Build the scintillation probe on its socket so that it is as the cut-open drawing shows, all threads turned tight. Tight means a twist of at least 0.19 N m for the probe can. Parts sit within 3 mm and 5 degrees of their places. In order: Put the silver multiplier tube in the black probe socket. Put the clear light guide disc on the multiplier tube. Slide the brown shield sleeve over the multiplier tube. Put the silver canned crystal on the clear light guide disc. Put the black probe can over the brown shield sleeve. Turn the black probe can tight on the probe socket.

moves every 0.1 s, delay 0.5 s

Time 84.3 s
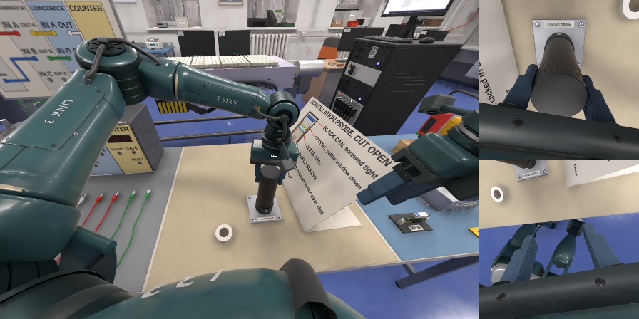C541 R558564289476596514596523514060e626540238 L519593324501600501403500525054e445522323 E518541

L497501500501559501500e500505501
L497501501501559501500
L498501501501559501500
L498501501501559501500
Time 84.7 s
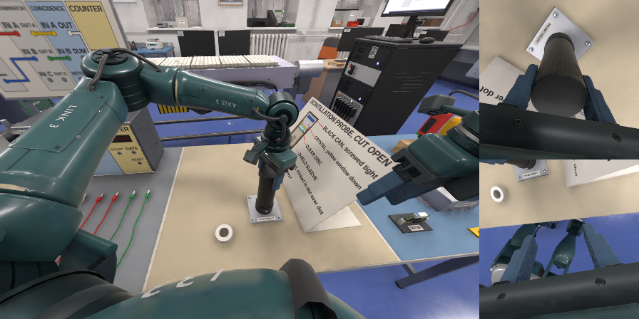C541 R558565289476596514596523514060e626540238 L519593324501600501459500591054e444525324 E518541

L498501501501559501500e499504501
L498501501501559501500
L498501501501559501500
L498501501501558501500
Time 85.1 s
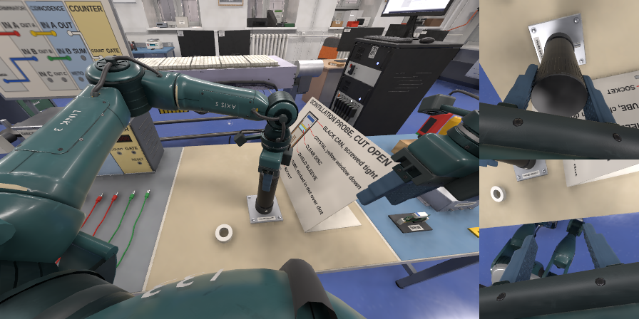C541 R558565289475596514596523514060e626540238 L519593324501600500545499589054e444528325 E518541

L499501501501559501500e500502500
L499501501501559501500
L499501501501557501500
L499501501501548501500
